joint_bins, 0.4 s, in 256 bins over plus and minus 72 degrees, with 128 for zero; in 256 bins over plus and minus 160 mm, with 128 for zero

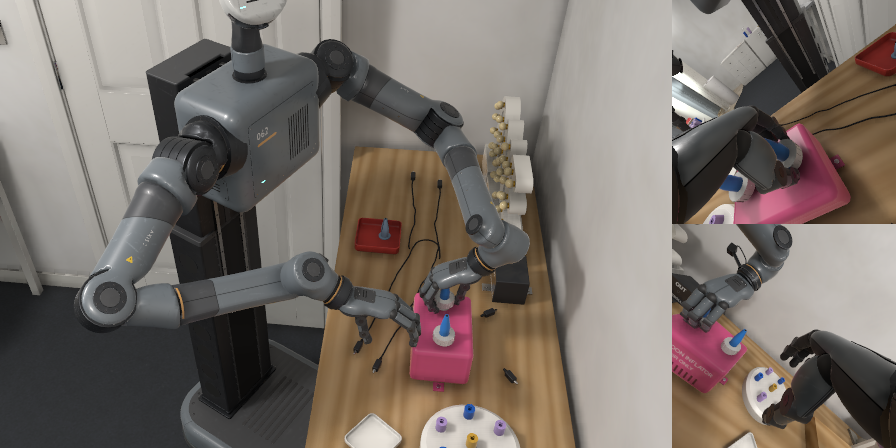R joints 11 74 -48 137 1 -41 59, 480 -140 229, 33 7 -94, 82 48 32, 75, tips 16 1 123, 28 92 124, 6 92 125, -17 92 121. L joints 51 37 -57 84 100 -93 -98, 491 91 128, 0 0 -100, 85 52 0, 36, tips 18 -21 123, 26 -74 124, 6 -72 123, -14 -68 121. Torso joints 771. Base. Camera 891 -935 1284, -42 62 -66, 83 56 0

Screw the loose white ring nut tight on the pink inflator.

128 128 128 128 128 128 128 198 128 128 128 128 128 128 128 128 128 128 128 128 133 122 124 122 126 118 112 56 128 128 128 128 128 128 128 128 128 128 128 128 128 128 128 128
